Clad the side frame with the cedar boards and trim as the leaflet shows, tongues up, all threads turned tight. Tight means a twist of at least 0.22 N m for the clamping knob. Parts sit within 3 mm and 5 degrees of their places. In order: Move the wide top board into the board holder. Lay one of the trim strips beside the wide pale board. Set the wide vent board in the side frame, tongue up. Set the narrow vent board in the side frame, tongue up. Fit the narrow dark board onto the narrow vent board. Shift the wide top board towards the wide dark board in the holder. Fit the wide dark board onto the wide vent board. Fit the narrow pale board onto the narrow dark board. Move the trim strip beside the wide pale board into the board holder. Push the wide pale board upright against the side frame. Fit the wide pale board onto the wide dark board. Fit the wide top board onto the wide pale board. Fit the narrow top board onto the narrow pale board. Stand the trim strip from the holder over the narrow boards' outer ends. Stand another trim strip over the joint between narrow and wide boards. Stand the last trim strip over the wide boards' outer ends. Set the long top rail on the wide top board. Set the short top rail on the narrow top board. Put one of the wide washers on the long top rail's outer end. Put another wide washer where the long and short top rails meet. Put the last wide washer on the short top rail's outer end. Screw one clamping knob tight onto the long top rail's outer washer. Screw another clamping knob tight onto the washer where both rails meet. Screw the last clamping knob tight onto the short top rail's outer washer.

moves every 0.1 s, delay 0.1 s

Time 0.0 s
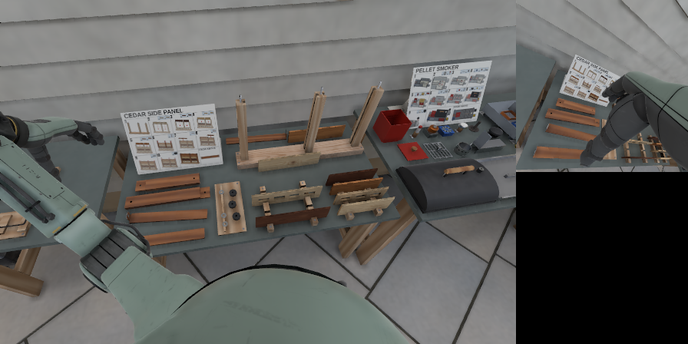C553 R378625357500600500519500598115t519487648i527625649m505626650r484626645e431623290 E511553

hold
R492499501500496500500
R480498503500490501500
R466497504500484502500
R454496506500479503500
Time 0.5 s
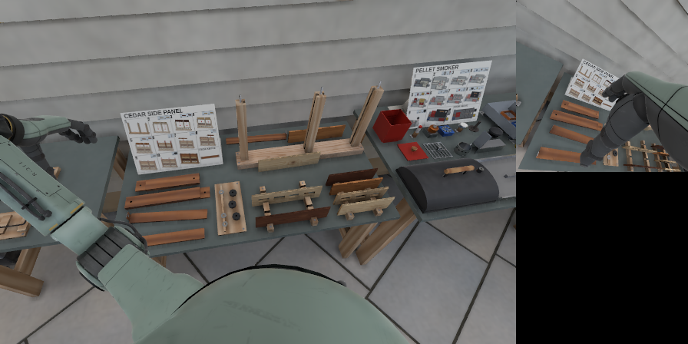C553 R372625358499600500509500600115t519487648i527625649m505626650r484626645e430622290 E511553

R455495506500479503500
R466496505500484503500
R480498503500490502500
hold
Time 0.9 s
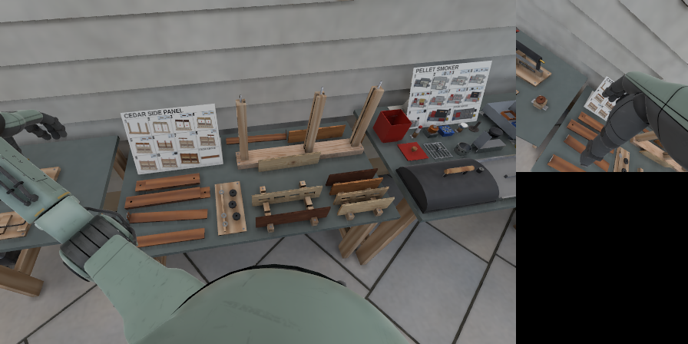C553 R355623360497600499483501598115t519487648i527625649m505626650r484626645e427614292 E511553

R499499500
R500499500501500501500
hold
hold
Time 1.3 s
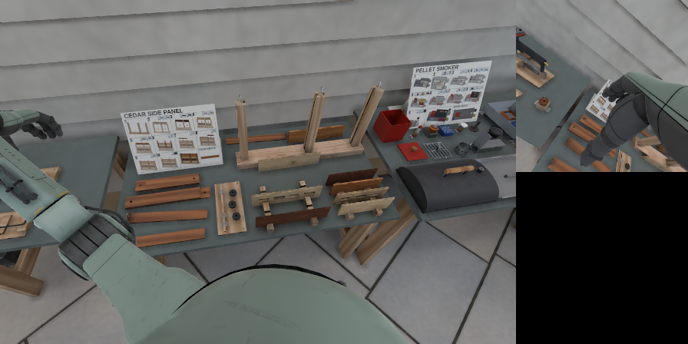C553 R354623360496600499480500598115t519487648i527625649m505626650r484626645e426614293 E511553

B502500498
B509500491
B518500481
B527499472
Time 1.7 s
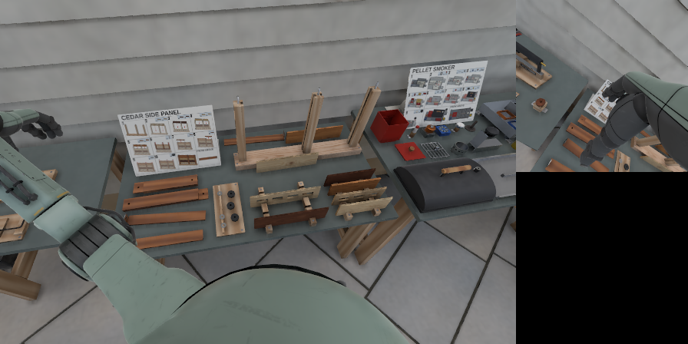C552 R354623361496600500481499598115t519487648i527625649m505626650r484626645e426614292 E511553

R503502505 B534499464
R503501504 B541498458
B548498452
B553498448
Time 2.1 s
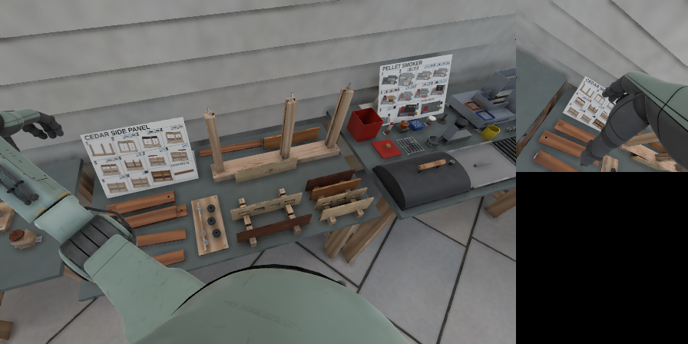C552 R354623361496600500481500598115t519487648i527625649m505626650r484626645e427614293 E511553

R501500502 B557497443
B559497439
B560497439
B560496439
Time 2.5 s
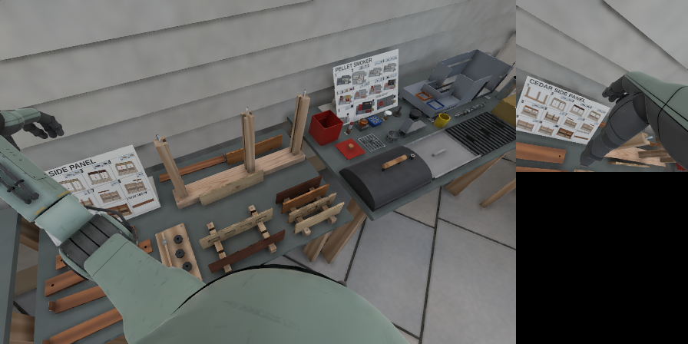C553 R354623360496600499481500598115t519487648i527625649m505626650r484626645e427614292 E511553

B559496439
B557497444
R501499499 B553497449
B547498452
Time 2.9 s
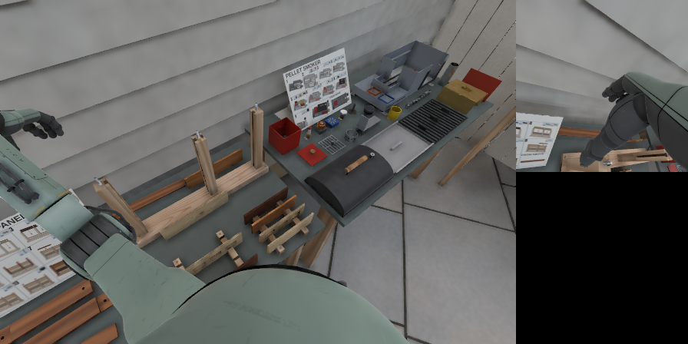C553 R354623360496600499480500598115t519487648i527625649m505626650r484626645e425614288 E511553

B541498459
B534498466
R500499497 B526499474
B518499484
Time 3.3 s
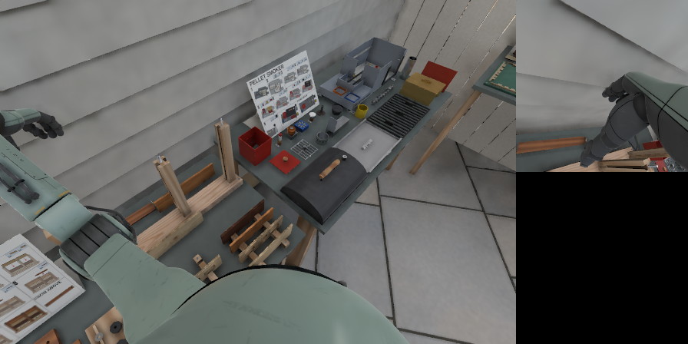C553 R354623360496600499481500598115t519487648i527625649m505626650r484626645e426614292 E511553

R497499496 B509499491
R498499496 B502499493
B499499484
R501499499 B499499469
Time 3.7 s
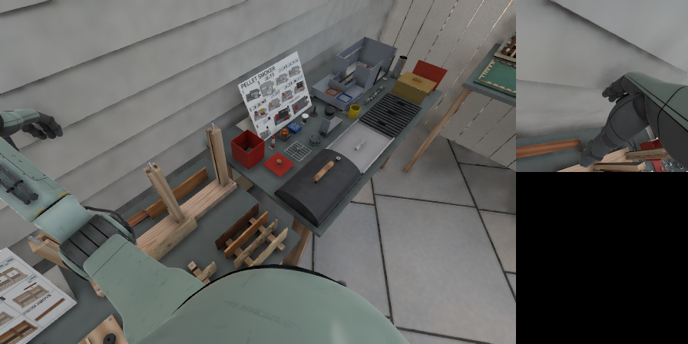C553 R354623360496600499480500598115t519487648i527625649m505626650r484626645e426614292 E511553

B500499456
R503500504 B500499448
B500499445
B500499447
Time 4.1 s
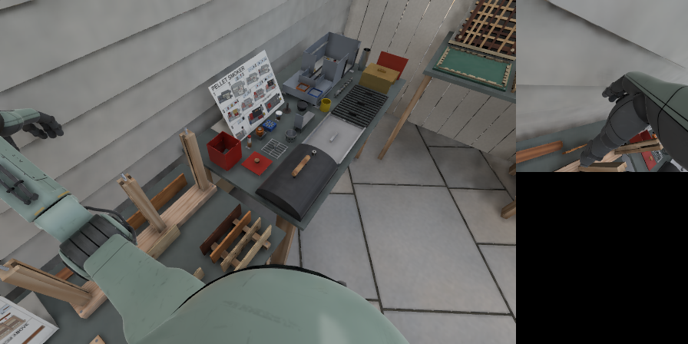C553 R354623360496600499481500598115t519487648i527625649m505626650r484626645e425614290 E511553

R500499498 B500499452
B500499461
B500499473
R499501500 B500499488
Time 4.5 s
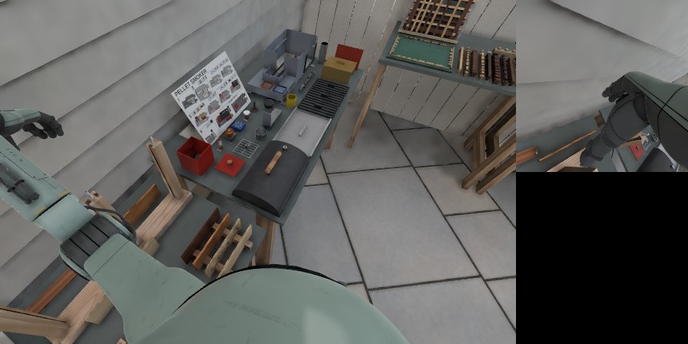C553 R354623360496600499481500598115t519487648i527625649m505626650r484626645e426614292 E511553

R498500498
hold
hold
hold
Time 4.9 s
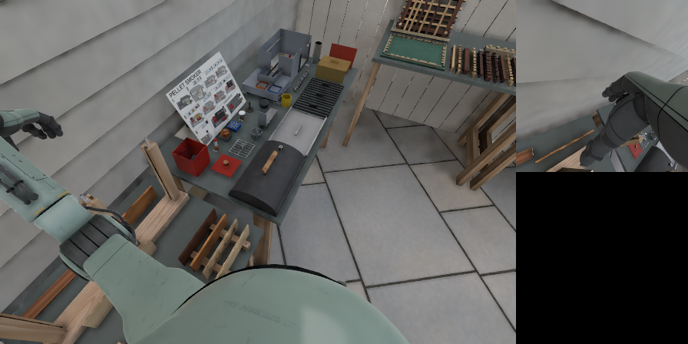C553 R354623360496600499481500598115t519487648i527625649m505626650r484626645e427614293 E511553

hold
R500501500 B500500500
R500504499e500504500
R500509499e500510500
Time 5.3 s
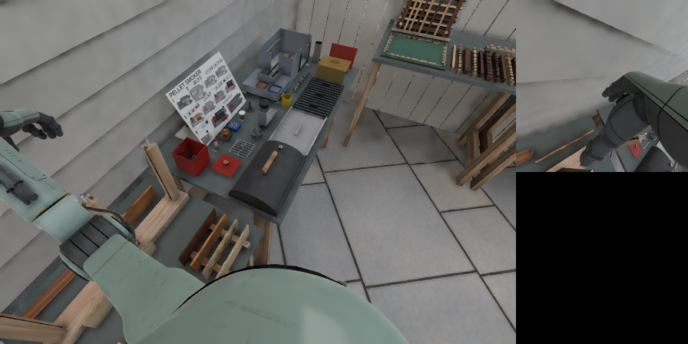C553 R354623360496600499481500598115t519487648i527625649m505626650r484626645e426614292 E511553

R500514500e500515500
R500519501e500519500
R500524501e501522500
R501526500e502524499
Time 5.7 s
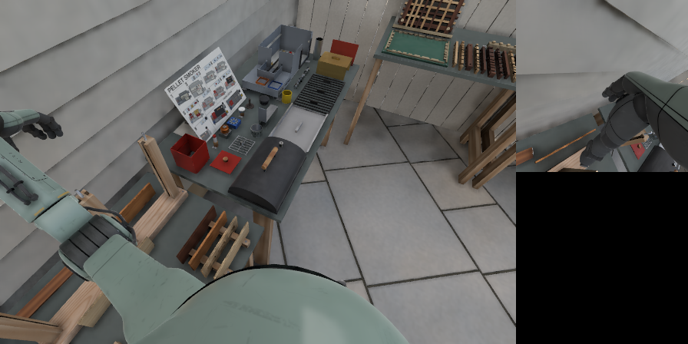C553 R354624360496600499481500598115t519487648i527625649m505626650r484626645e426614292 E511553

R501523499e501522499
R500518500e500519500
R500517500e499519500
R500519500e500520500
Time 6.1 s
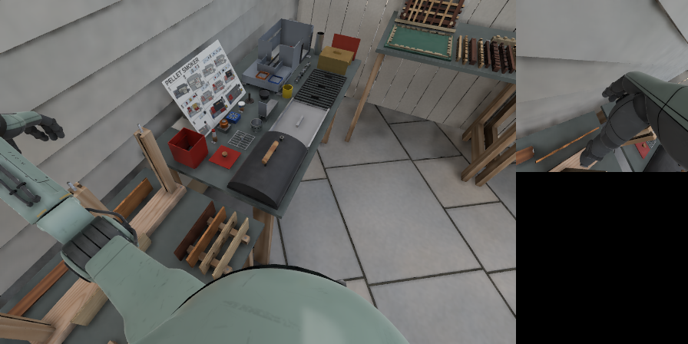C553 R354624360496600499481500598115t519487648i527625649m505626650r484626645e427615292 E511553

R500521500e500521500
R500522500e500521500
R500520500e500520500
R500519500e500520500
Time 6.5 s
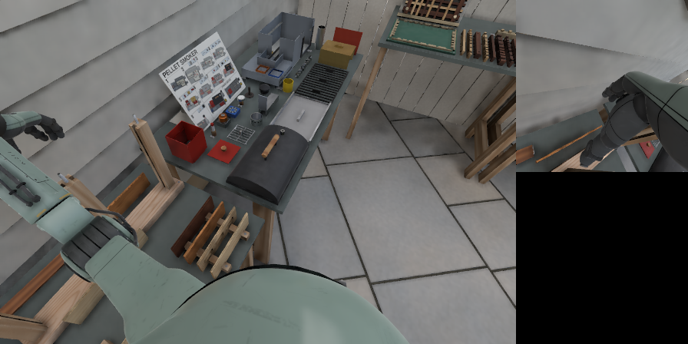C553 R354625360496600499481500598115t519487648i527625649m505626650r484626645e427615292 E511553

R501519500e500521500
R501520500e500521500
R500521500e500521500
R500521500e500521500
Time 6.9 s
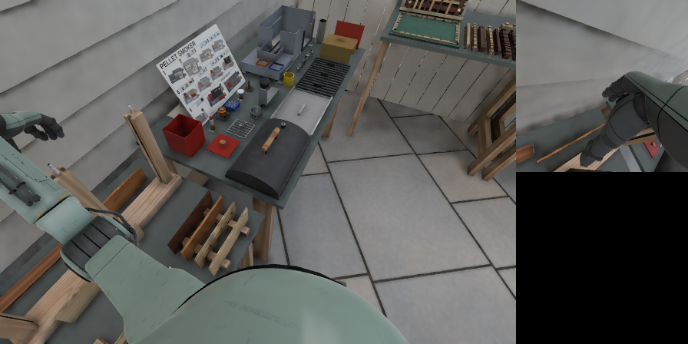C553 R354624360496600500481500598115t519487648i527625649m505626650r484626645e427613292 E511553

R500521500e500521500
R500520500e500521500
R500520500e500521500
R500517500e499519500
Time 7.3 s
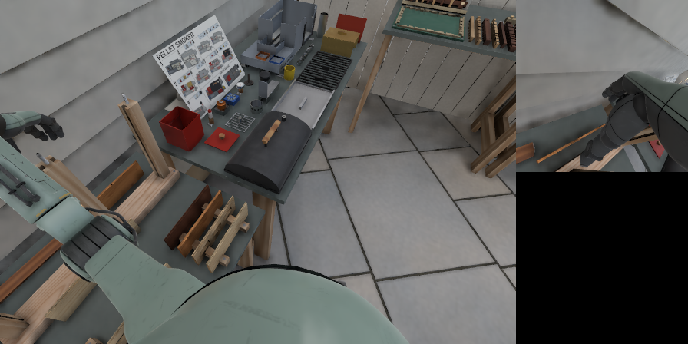C553 R354624360496600499481500598115t519487648i527625649m505626650r484626645e427613292 E511553

R501513499e499516501
R501507499e499509500
R500502500
hold
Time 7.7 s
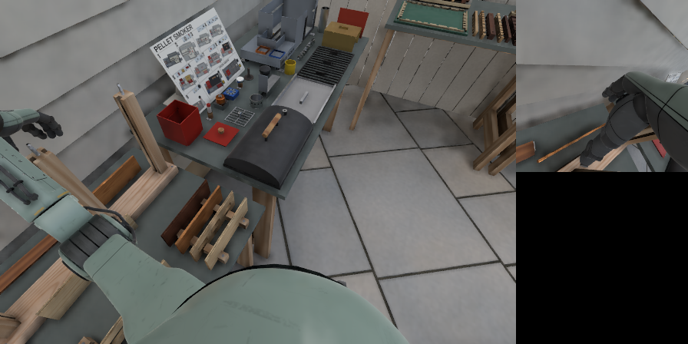C553 R354623360496600500481500598115t519487648i527625649m505626650r484626645e426614292 E511553

hold
hold
E505500
E524501
E555501
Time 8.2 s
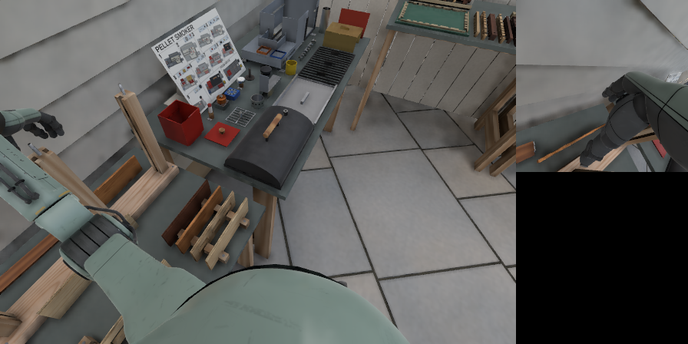C553 R356623362496600500482500598115t519487648i527625649m505626650r484626645e427614293 E512553

E589502
E616503
E630503
E629503
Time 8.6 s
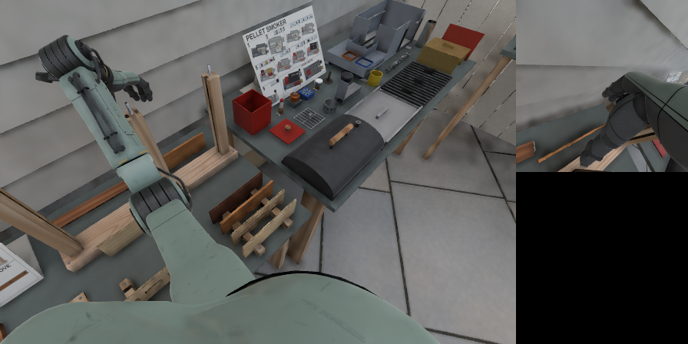C553 R415623406496600501520500598115t519487648i527625649m505626650r484626645e456614316 E534553

E612502
E583502
E548501
hold
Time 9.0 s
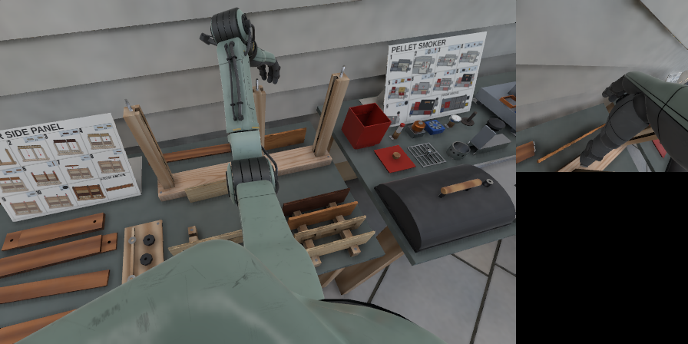C554 R503623425497600503562500579115t519487648i527625649m505626650r484626645e498613326 E560554

hold
hold
hold
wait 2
R509505501500494502500t500502501i500498501m500498500r500498500
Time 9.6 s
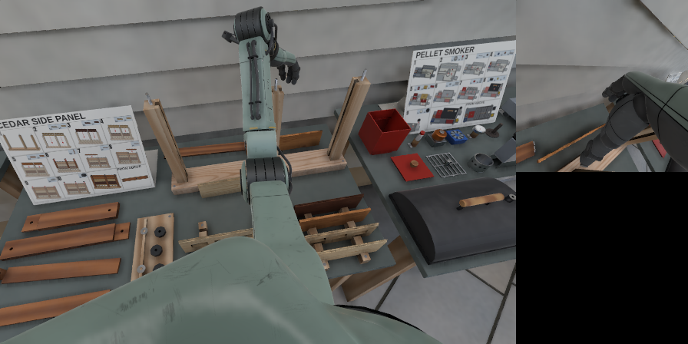C554 R512623425497600503565500576115t519487648i527625649m505626650r484626645e503613326 E563554

R519511503500487503500t500506501i500494501m500494500r500494500
R530517505500480505500t500509501i500491501m500491500r500491500
R536519506500476506500t500510500i500491500m500490500r500490500
R538521506500474507500t500510500i500491500m500489500r500490500
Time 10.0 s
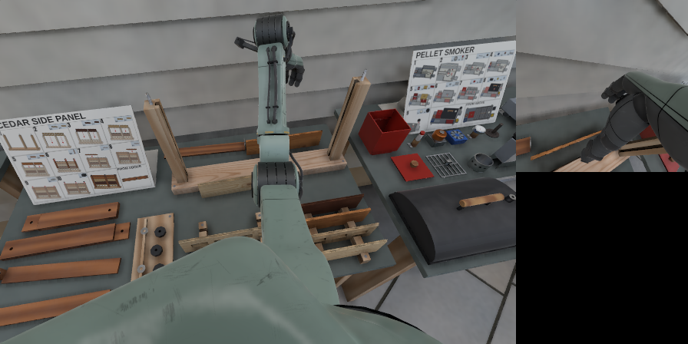C554 R519627426493600501551502586107t520493649i527618650m505620650r484620645e511616325 E563554

R537523505500474507500t500510500i500490500m500489500r500489500
R534526501500474506500t500510500i500490500m500489500r500489500
R529531497501474504500t500511500i500490500m500489500r500489500
R514539493503477501500t500511500i500490500m500489500r500490500
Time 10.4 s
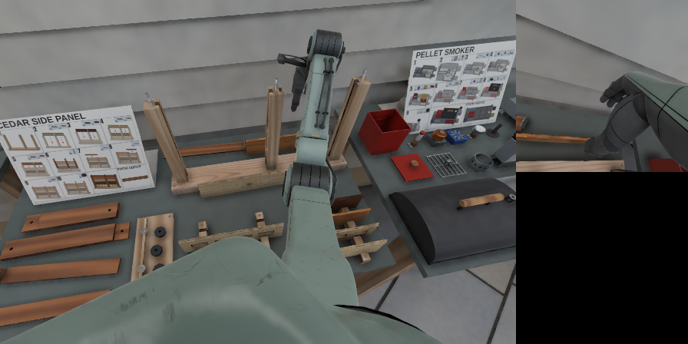C554 R535639427484599495508507599077t520508649i527604650m505604650r484605645e531615323 E563554

R499547489504481499500t500511500i500489500m500489500r500489500
R490552489504486499500t500510500i500489500m500489500r500489500
R489551492504490499500t500509500i500489500m500489500r500489500
R493542496t500509500i500489500m500489500r500489500
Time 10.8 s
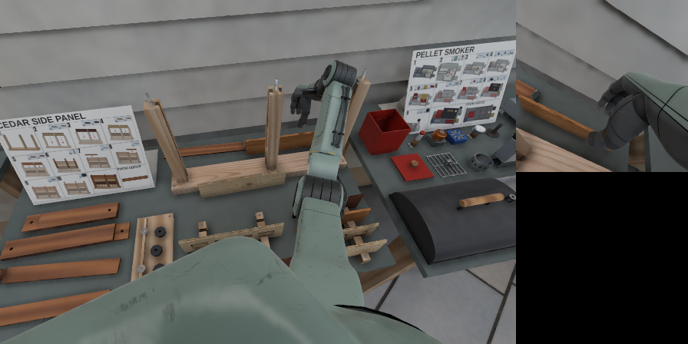C554 R535660424486599496481502598050t520521649i527590650m505590650r484591645e532625316 E563554

R497529498501498500500t500509500i500489500m500490500r500489500
R499514500t500510500i500494500m500495500r500495500
Rt500505500r500495500
Rt500502499i500496499m500498499
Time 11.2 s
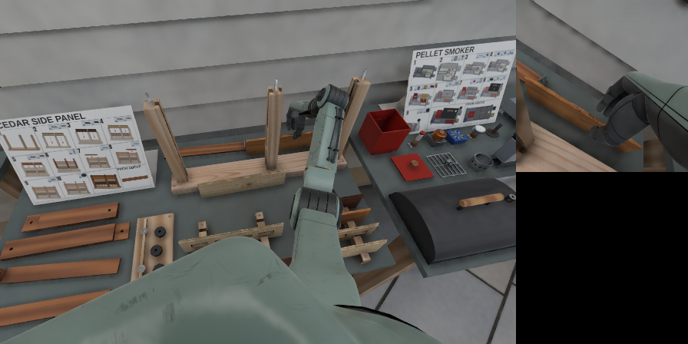C554 R534671423487599497478500597030t520530649i527579650m505580650r484580645e531628314 E563554

Rt499500500i500498500m500498500r500499500
Rt499500500i500499500m500501500r500499500
Rt500503500i500498500m499500500
Rt500501500i500499500m500499500
Rm500499500
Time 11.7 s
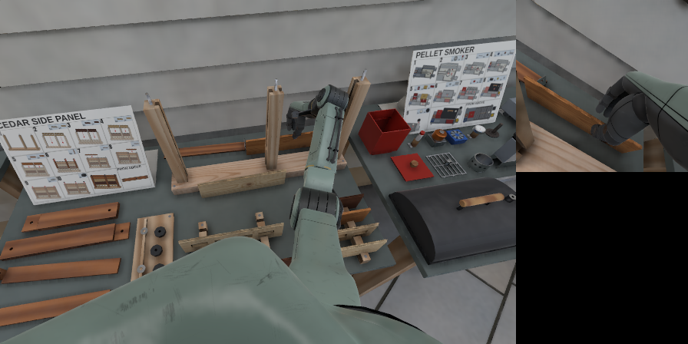C554 R534670423487599497478500598024t519534649i527576650m505579650r484577646e531628314 E563554

Rt501504499i500498499m500499500
Rt500501500i500501500m500499500
Rt500502500i500500499
R500502500t500504499i500498499
R502511504t500500501i500501500
R505521507
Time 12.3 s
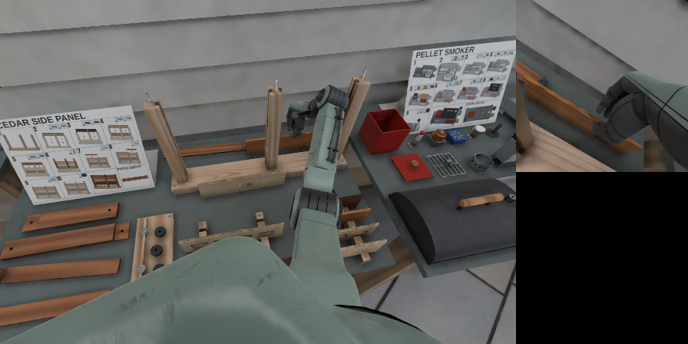C554 R534672424487599497478500598019t520538648i527574649m505577650r484577646e531627315 E563554

R504524506t500498501
R502522503
R500513500
hold
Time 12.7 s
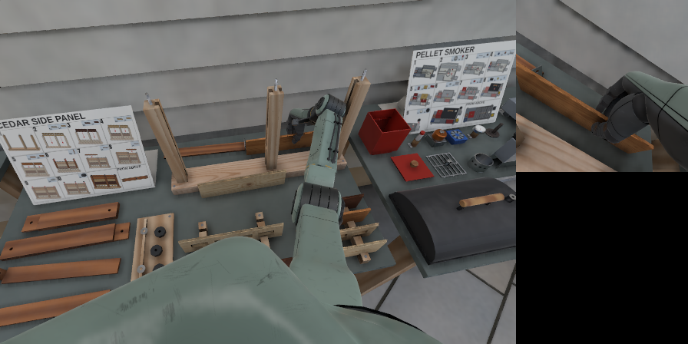C554 R535681425486599497478500598022t519536649i527576650m505577650r484577646e532625316 E563554

R500500500
hold
hold
R500499500500500501500t500503499m500499500r500498500
Rt500506499i500496500m500495500r500495500
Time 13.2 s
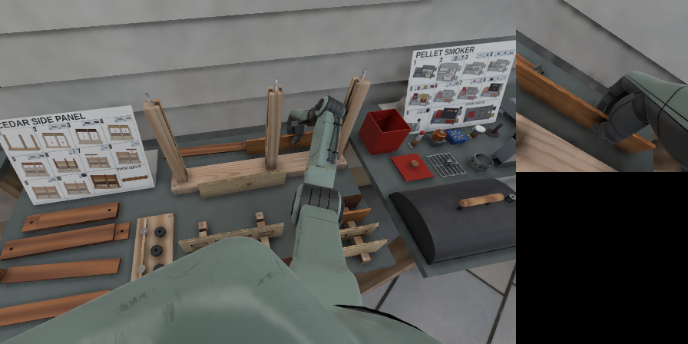C554 R535681425486599497478500598021t520536649i527576650m505577650r484577646e532626316 E563554

Rt500505500r500495500
Ri500496500m500495500r500495500
Rt500503500i500496500m500495500r500495500
Rt500504500i500496500m500495500r500495500
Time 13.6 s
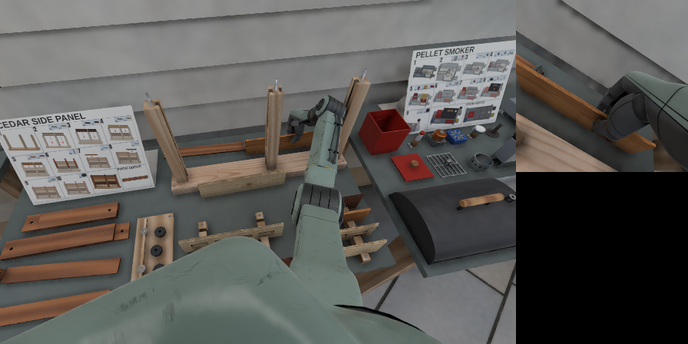C554 R535681425486599497478500598010t520542649i527572650m505570650r484570646e532625316 E563554

Rt500504500i500496500m500495500r500495500
R500500500500500499500t500504500i500496500m500495500r500495500
Rt500499500i500495500m500500499r500495500
Rt500502499i500499500m500499499r500499499
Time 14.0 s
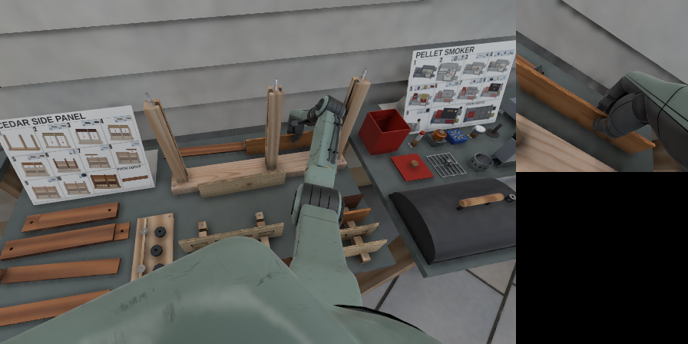C554 R535681426486599497478500598005t520543649i527567650m505566650r484565646e532625316 E563554

Rt500507498i500499499m500498499r500498499
Rt501512497i500498499m500497500
Rt501513496i500496498m500497499r500499499
Ri500495498m501496498r500498499
